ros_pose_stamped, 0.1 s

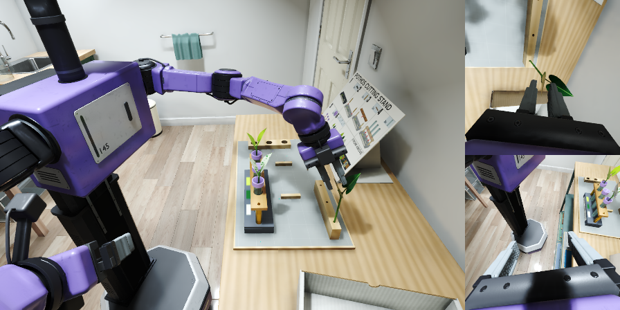R 345 -328 1107, -31 69 -66, 83 54 17, 94. L 707 47 1022, 46 -3 -89, 86 28 43, 23. Base. Camera 642 -479 1449, -29 77 -57, 95 31 -6
right_pose: {position: {x: 0.3451, y: -0.3284, z: 1.1067}, orientation: {x: -0.403, y: -0.816, z: -0.262, w: 0.321}}
right_gripper: {position: 0.0940}
left_pose: {position: {x: 0.7072, y: 0.0474, z: 1.0222}, orientation: {x: 0.586, y: 0.775, z: 0.131, w: 0.196}}
left_gripper: {position: 0.0235}
base: {forward: 0.0000, left: 0.0000, turn_left: 0.000}

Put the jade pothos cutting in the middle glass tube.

right_pose: {position: {x: 0.3450, y: -0.3282, z: 1.1068}, orientation: {x: -0.403, y: -0.816, z: -0.262, w: 0.321}}
left_pose: {position: {x: 0.7102, y: 0.0470, z: 1.0161}, orientation: {x: 0.586, y: 0.775, z: 0.132, w: 0.197}}
base: {forward: 0.0001, left: 0.0000, turn_left: 0.000}
